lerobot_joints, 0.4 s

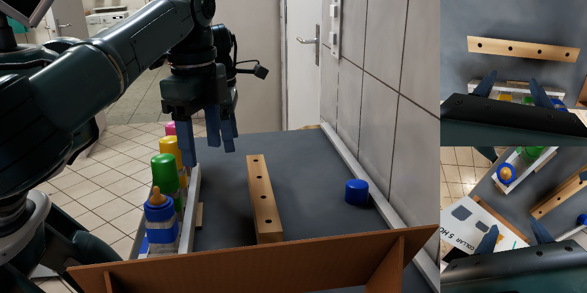R joints 113 50 -88 111 -68 103 92, 390 -199 267, 0 0 -100, 47 88 0, 66. L joints 100 22 -88 101 95 -92 72, 437 34 183, 10 -1 -100, -12 -99 0, 69. Torso joints 298. Base. Camera 434 -766 509, -3 92 -39, 100 -1 -8
{"right_j1.pos": 113.4, "right_j2.pos": 49.8, "right_j3.pos": -87.5, "right_j4.pos": 111.4, "right_j5.pos": -68.2, "right_j6.pos": 102.9, "right_j7.pos": 92.4, "right_grip.pos": 60, "left_j1.pos": 100.1, "left_j2.pos": 22.0, "left_j3.pos": -87.9, "left_j4.pos": 100.6, "left_j5.pos": 94.9, "left_j6.pos": -92.2, "left_j7.pos": 71.7, "left_grip.pos": 63, "t1.pos": 298.3, "forward.pos": 0.0, "left.pos": 0.0, "turn_left.pos": 0.0}

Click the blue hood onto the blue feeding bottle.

{"right_j1.pos": 113.3, "right_j2.pos": 49.8, "right_j3.pos": -87.6, "right_j4.pos": 111.4, "right_j5.pos": -68.2, "right_j6.pos": 102.9, "right_j7.pos": 92.4, "right_grip.pos": 61, "left_j1.pos": 96.7, "left_j2.pos": 19.7, "left_j3.pos": -90.7, "left_j4.pos": 83.2, "left_j5.pos": 88.4, "left_j6.pos": -87.1, "left_j7.pos": 57.5, "left_grip.pos": 63, "t1.pos": 298.6, "forward.pos": 0.1, "left.pos": 0.1, "turn_left.pos": 0.0}
